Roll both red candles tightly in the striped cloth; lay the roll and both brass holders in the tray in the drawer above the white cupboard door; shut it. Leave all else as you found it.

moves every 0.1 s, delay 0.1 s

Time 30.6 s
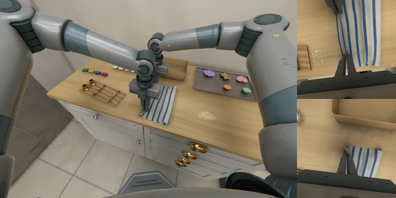C549 R510614373500600500594500467006e586528341 L497614333500600500594500467007e417518328 E494549

R502501498
L502500498
hold
hold
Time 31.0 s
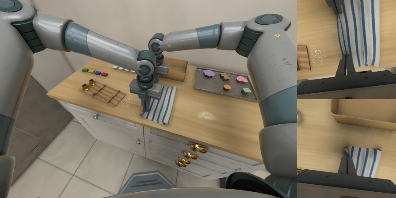C549 R510614373499600500594501467002e587529341 L497614332499600500594501467005e418518328 E494549

hold
hold
R504491498 L502491498e501493498
R507482497 L506482497
R514471494 L513473495
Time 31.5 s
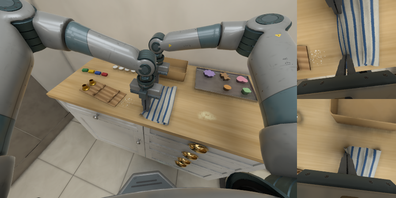C549 R511612372500600500594500467002e589527340 L498612332500600500595500467005e419516327 E494549

R520467491 L519469492
R529470489 L527471489
R534475487 L532476488
R538482486 L537483487
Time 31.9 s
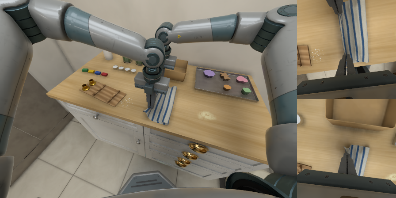C549 R520602370499600500594501467002e598522336 L506602329499600500594501467005e426510327 E494549

R540487485 L538489486
R541494485 L539496485e538497502
R541501485 L539502485e538501502
R539510485 L538510485e539505502
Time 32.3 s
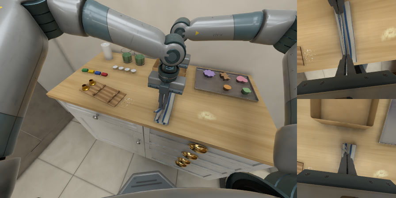C549 R534599365499600500594501467002e611522329 L520600324499600500594501467005e439508327 E494549

R537517486 L536516486
R534522487e528511484 L532520488
R530523488e524512486 L528521489
R524520490 L522519491
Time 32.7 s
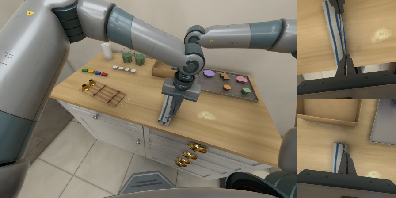C549 R546606360499600500594501467002e622526323 L532606320499600500594501467005e452512328 E494549

R518516492500500499528 L517515492500500499525
R510509495 L510509495
R504504497
hold
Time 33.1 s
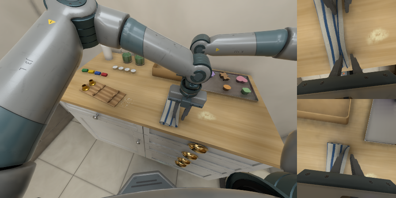C549 R551611359500600500594500467030e625528321 L536611319500600500595500467030e457515328 E494549

R499500499 L499500499
R500504499 L499504499
R500509499500500500506 L500508499500500500506
R503508497 L503508497
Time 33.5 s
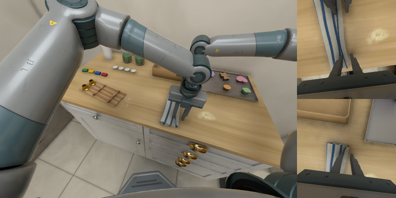C549 R552612359500600500594500467036e626529321 L536612319500600500594500467036e457516328 E494549

R508504496500500500510 L508504496501500500510
R518500492 L517501493
R527499489 L526499490
R533499487 L533499487
